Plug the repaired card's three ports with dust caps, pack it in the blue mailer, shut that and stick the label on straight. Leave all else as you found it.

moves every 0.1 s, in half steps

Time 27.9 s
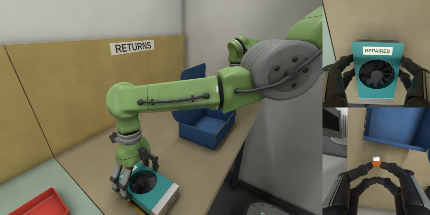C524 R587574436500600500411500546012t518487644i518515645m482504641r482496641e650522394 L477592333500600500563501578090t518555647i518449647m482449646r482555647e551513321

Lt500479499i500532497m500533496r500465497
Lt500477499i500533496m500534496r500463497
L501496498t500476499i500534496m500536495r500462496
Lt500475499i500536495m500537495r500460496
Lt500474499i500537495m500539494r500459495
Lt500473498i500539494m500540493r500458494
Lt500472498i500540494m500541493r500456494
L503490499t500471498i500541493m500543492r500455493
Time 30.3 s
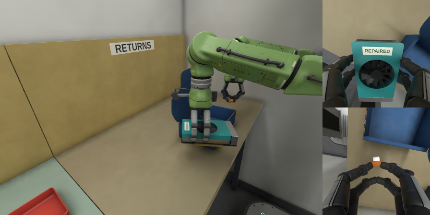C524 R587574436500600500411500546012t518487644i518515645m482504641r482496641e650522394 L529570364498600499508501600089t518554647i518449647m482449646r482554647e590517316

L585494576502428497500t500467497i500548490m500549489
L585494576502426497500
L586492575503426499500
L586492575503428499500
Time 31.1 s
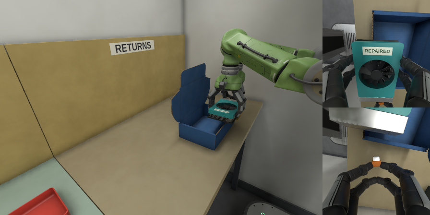C524 R587574437500600500411500546012t518487644i518515645m482504641r482496641e650522394 L563569395499600499419500558089t518554647i518449647m482449646r482554647e588521324

Rt500539472i500445450 L536522529501470498500
L518526513503486499500
L507518504
L503508499
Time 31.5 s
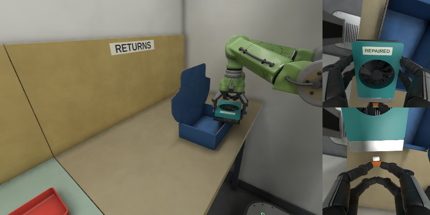C524 R587574437500600500411500546012t519487644i518515645m482504641r482496641e650522394 L568574400499600499411499546089t518554647i518449647m482449646r482554647e588523327

L500502496501500498500
hold
hold
hold
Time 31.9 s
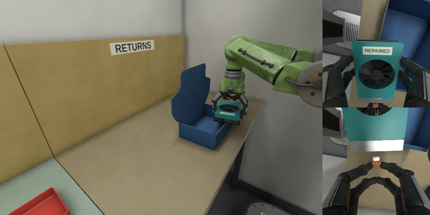C524 R587574437500600500411500546012t519487644i518515645m482504641r482496641e650522394 L568574400500600500411500545089t518554647i518449647m482449646r482554647e588523326

R497500493
R494500487502502501500 L501498498
R491500483
R493500484
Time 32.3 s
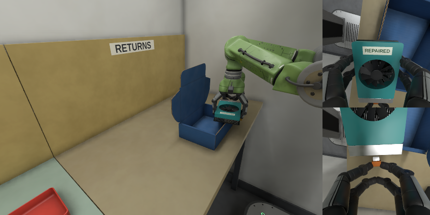C524 R586575435500600500412499547012t519487644i518515645m482504641r482496641e651522393 L568574400500600500411500546089t518554647i518449647m482449646r482554647e588523326

R494500487
R496500488
R496500488
R497500486
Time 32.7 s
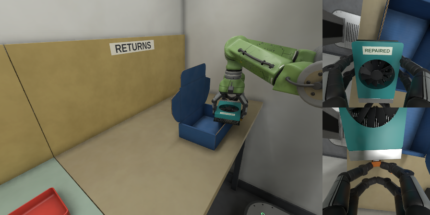C524 R585575433500600501412499547012t518487644i518515645m482504641r482496641e651523393 L568574399500600500411500545089t519554647i518449647m482449646r482554647e588523326

R496500484
R494502483
R492502481e501496498
R494502483e501496498
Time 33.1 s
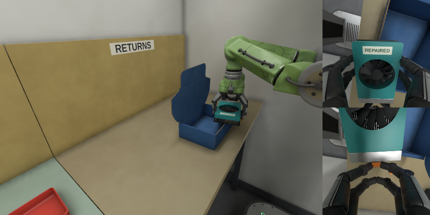C524 R584575432500600501412499547012t518487644i518515645m482504641r482496641e651522393 L568575399500600499411500545089t519554647i518449647m482449646r482554647e588523326

Re501498498
Rt501540470
hold
hold
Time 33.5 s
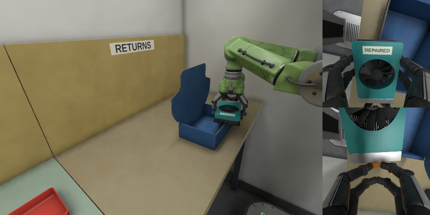C524 R584575431499600501412499547012t517487644i518515645m482504641r482496641e651522393 L568575399500600499411500545089t519554647i518449647m482449646r482554647e588523326

R500502493
R502502497t501532480i500453467m500464472r500535473
R504500498t500512495i500481492m500486493r500514493
R504500498t500499500i500500501m500500501r500500501
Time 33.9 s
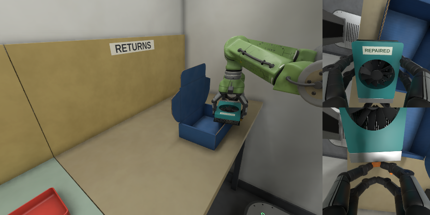C524 R584575432499600501412499547014t517486645i518516646m482505642r482495642e651522393 L568574399500600499411500545089t519554647i518449647m482449646r482554647e588523326

Rt500499500i500501500m500501500r500499500
Rt500498499m500501499r500499499
R502500501t500499499i500501499m500501499r500499499
R506500506t500496500i500504499m500506500r500494500
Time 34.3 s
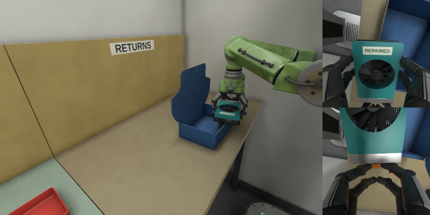C524 R584575432499600500412499547019t517483644i518518646m482508642r482493642e651522393 L568574400500600500411500546089t519554647i518449647m482449646r482554647e588523326

R511498513t501493502i500505500m500511503r500489503
R512498519t501497503i500499501m500506505r500493505
R509498517t501501502m500503504
R505498510
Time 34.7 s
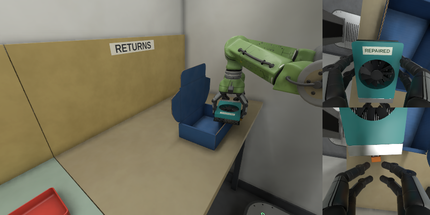C524 R586575435499600500412499547023t518480647i518519647m482515646r482484646e651522394 L568574400500600500411500546089t519554647i518449647m482449646r482554647e588523326

R504500505t500506500i500495500m500496500r500503501
R503500502502498501500t500506500i500495500m500495500r500505500
R503500502t500506500i500495500m500495500r500505500
R503500502t500506500i500495500m500495500r500505500
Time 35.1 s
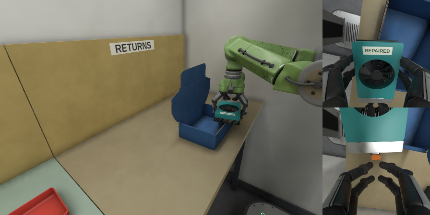C524 R587575436499600501411499546011t518487647i518514647m482511647r482489647e651522393 L568574400500600500411500546089t519554647i518449647m482449646r482554647e588523326

Rt500506500i500495500m500495500r500505500
R502500501t500506500i500495500m500495500r500505500
R502500501500498500500t500506500i500495500m500495500r500505500
Ri500495500r500504500
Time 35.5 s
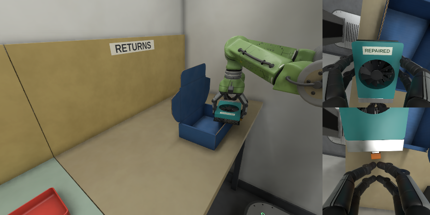C524 R587575437499600501411499545000t518494647i518509647m482507647r482493647e651522394 L568574400500600500411500546089t519554647i518449647m482449646r482554647e588523326

R501498498t500501499i500499499m500498499r500502499
Rt500519490i500474485m500473484r500528484
Rt500534476i500455464m500454462r500546462
Rt500536472i500452457m500451454r500549454
R499498495500496500500t500529478i500459467m500458464r500542464
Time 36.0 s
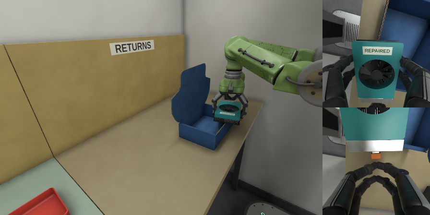C524 R587575437499600501411499545000t518497646i518506645m482504646r482495646e651522394 L568574400500600500411500546089t519554647i518449647m482449646r482554647e588523326

R495498490498494499500t500523484i500466476m500465474r500535474
R495500485t500516489i500474484m500473482r500527482
R495500485500500500500t500509494i500483491m500483489r500518489
R498500485500504500500t500503497i500493496m500493495r500508495
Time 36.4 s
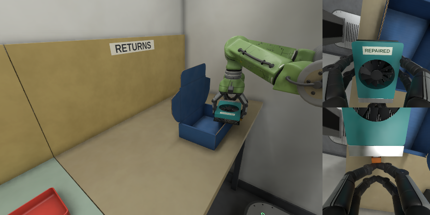C524 R585575435500600500410500543000t518496645i518506645m482504646r482495646e650522394 L568574400500600500411500546089t519554647i518449647m482449646r482554647e588523326

R497498482500508500500t500508495i500488493m500487492r500514492
R494500478t501525483i500466475m500464473r500536473
R492502474t501538468i500452451m500450448r500550448
R492502474t501539466i500450447m500449444r500551444
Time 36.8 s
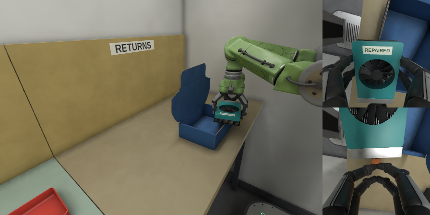C524 R585575433500600501411499546000t517497644i518506644m482504645r482495645e651522393 L568575399500600499411500545089t519554647i518449647m482449646r482554647e588523326

R491502476m500449445 Lr500450491
Rt502538467r500551445
Ri500449448
hold
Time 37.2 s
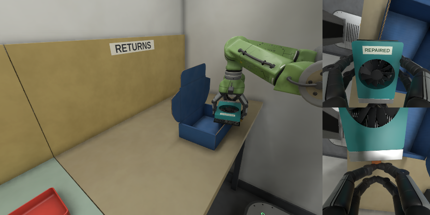C524 R584575432500600501411499546000t518497644i518506644m482504644r482495645e651522393 L568575398500600499411500545089t519554647i518449647m482449646r482554647e588523325

Rr500552445
Rt501539467m500448446
hold
R497500486
R500500493
R503498502497498501500
R511498513498492499500
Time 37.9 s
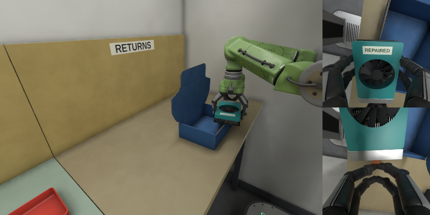C524 R585575432500600500411500546000t518497644i518506644m482504644r482495645e651522393 L568574399500600499411500545089t519554647i518449647m482449646r482554647e588523326

R514494523500480500500t501538468i500449449m500449447r500552446
R514490523500460500500t501528480i500459467m500459466r500542465
R511486516500440500500t500502496i500488492m500489492r500512491
R507486509500422500500t500482502i500514501m500516501r500485501
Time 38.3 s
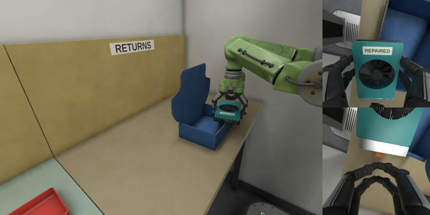C524 R587574437500600500402500521000t518496644i518506644m482504645r482495645e650521394 L568574400500600500411500546089t519554647i518449647m482449646r482554647e588523326

R502488504500410500500t500481503i500517502m500519502r500482502
R496494502500404500500
R494502506500402500500
R493508508500402500500
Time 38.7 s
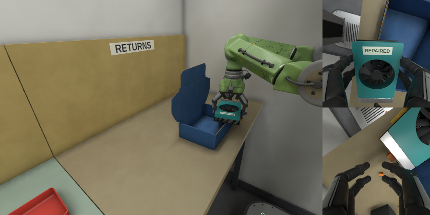C524 R586573438500600499411500455027t518478647i518521646m482522646r482478647e649519395 L568574400500600500411500546089t519554647i518449647m482449646r482554647e588523326

R491510507502402501500e491486507 Le500502500
R491512507502404501500
R491512507500404500500
R491512507500404500500
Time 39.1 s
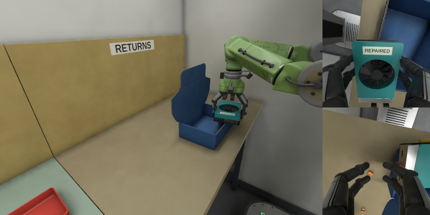C524 R584575440500600499461499408029t518478647i518523646m482523647r482477647e647517396 L568574400500600500411500546089t519554647i518449647m482449646r482554647e588523326

R491512507502402501500
R491510507502402501500
R493510508500404500500
R494512506500404500500
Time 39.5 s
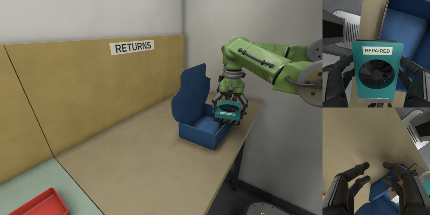C524 R582578442501600500530499405029t518478647i518523646m482521646r482477647e645516397 L568574400500600500411500546089t518554647i518449647m482449646r482554647e588523326

R491512507500404500500
R491512507502404501500
R491512507502402501500
R491512507500402500500
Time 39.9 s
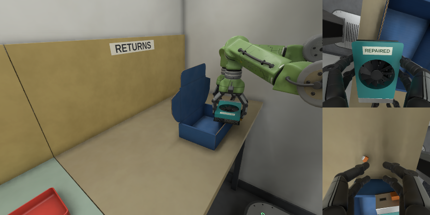C524 R580581443501600500585500447029t518478647i518523646m482523647r482477647e643515399 L568574400500600500411500546089t518554647i518449647m482449646r482554647e588523326

R490510508500404500500
R493510508499410502500
R494510506499418502500
R495508504500436500500
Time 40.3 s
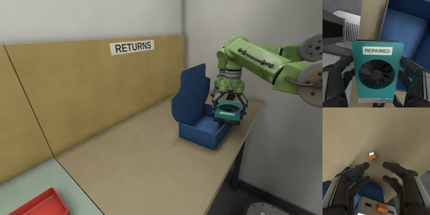C524 R578583445500600499600500509029t518478647i518523646m482523647r482477647e641514401 L568574400500600500411500546089t518554647i518449647m482449646r482554647e588523326

R498504503502456501500
R500502500502478501500
R501500498500492500500
R501498498
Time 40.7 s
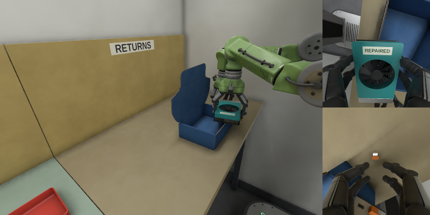C524 R578584445501600500595499530029t518478647i518523646m482523647r482477647e640513401 L568574400500600500411500546089t518554647i518449647m482449646r482554647e588523326

hold
R501500498
R501512498
R500524500499502502500
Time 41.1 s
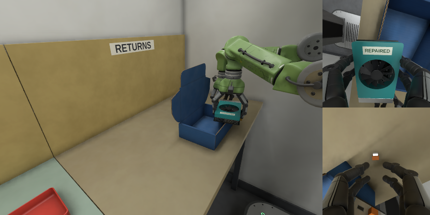C524 R578586445501600500596499530029t518478647i518523646m482523647r482477647e640514401 L568574400500600500411500546089t518554647i518449647m482449646r482554647e588523326

R500538500
R500544500502502501500t500504500i500498500m500497500r500504500
R500538500t500509500i500492500m500492500r500509500
R500524500t500511500i500489500m500488500r500511500
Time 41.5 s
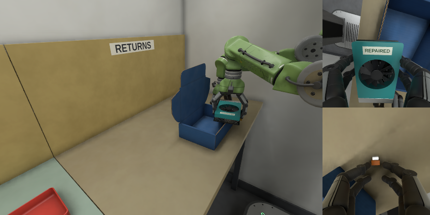C524 R578594446500600500596500528020t518483647i518519646m482519647r482482647e639516402 L568574400500600500411500546089t518554647i518449647m482449646r482554647e588523326

R501512498t500506500i500490500m500495500r500506500
Rt500501500i500501500m500495500r500505500
Rt500510496i500487495m500489496r500512495
Rt500526487i500466481m500468482r500533481
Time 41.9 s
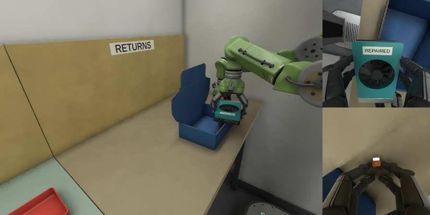C524 R578595446500600500596500528015t518486647i518517647m482509645r482492645e639516402 L568574400500600500411500546089t518554647i518449647m482449646r482554647e588523326

Rt500536476i500452465m500457466r500543465
R503498499t500532480i500456471m500466475r500533475
R503486499t500529483i500458474m500470479r500530479
R503474499500504500500t501528485i500459476m500471481r500529481 Li499548490m499549489r499450490
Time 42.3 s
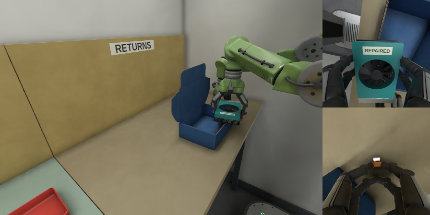C524 R578593446500600500596500528013t518488646i518517646m482505643r482496643e639516402 L568574400500600500411500546089t518554647i518449647m482449646r482554647e588523326

R504468498500522500500 Li499548490m499549489r499450490
R507466497500544500500 Li499548490m499549489r499450490
R513472494500568500500t500527485i500460477m500472482r500528482 Li499548490m499549489r499450490
R516480493500588500500i500461478m500473483r500527483 Li499548490m499549490r499450491
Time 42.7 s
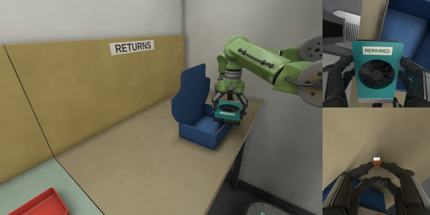C524 R580588445500600500600500491013t519488646i518517646m482505643r482496643e641515400 L568574400500600500411500546089t518554647i518449647m482449646r482554647e588523326

R516484493500598500500t499526486i500462478m500474483r500526483e512498491 Li499547490m499549490r499450491e499502502
R517484494500600500500t500525487i500463479m500474484r500525484 Li499547490m499549489r499450490
R519484492500598500500i500463480m500475485 Li499548490m499549489r499450490
R517484491500598500500i500464480 Li499548490m499549489r499450491
